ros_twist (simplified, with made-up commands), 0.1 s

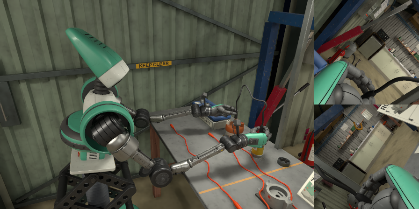R 782 -224 163, 79 61 0, 61 -79 -1, 10, tips 14 32 124, 23 56 125, 5 57 125, -10 43 56, -22 42 51. L 782 -19 163, 60 -79 -11, -79 -61 1, 9, tips 15 -33 124, 24 -55 125, 6 -59 126, -10 -43 56, -22 -42 51. Base. Camera 31 -903 673, 28 88 -39, 95 -31 -3

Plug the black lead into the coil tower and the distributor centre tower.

right_twist: {linear: {x: 0.000, y: 0.000, z: -0.022}, angular: {x: 0.00, y: 0.00, z: 0.00}}
right_gripper: {position: 0.000}
right_thumb: {thumb_x: 0.000, thumb_y: 0.000, thumb_z: 0.000}
right_index: {index_x: 0.000, index_y: 0.000, index_z: 0.000}
right_middle: {middle_x: 0.000, middle_y: 0.000, middle_z: 0.000}
right_ring: {ring_x: 0.000, ring_y: 0.000, ring_z: 0.000}
right_little: {little_x: 0.000, little_y: 0.000, little_z: 0.000}
left_twist: {linear: {x: 0.008, y: -0.005, z: -0.020}, angular: {x: 0.00, y: 0.00, z: 0.00}}
left_gripper: {position: 0.000}
left_thumb: {thumb_x: 0.000, thumb_y: 0.000, thumb_z: 0.000}
left_index: {index_x: 0.000, index_y: 0.000, index_z: 0.000}
left_middle: {middle_x: 0.000, middle_y: 0.000, middle_z: 0.000}
left_ring: {ring_x: 0.000, ring_y: 0.000, ring_z: 0.000}
left_little: {little_x: 0.000, little_y: 0.000, little_z: 0.000}
cmd_vel: {linear: {x: 0.000, y: 0.000}, angular: {z: 0.00}}
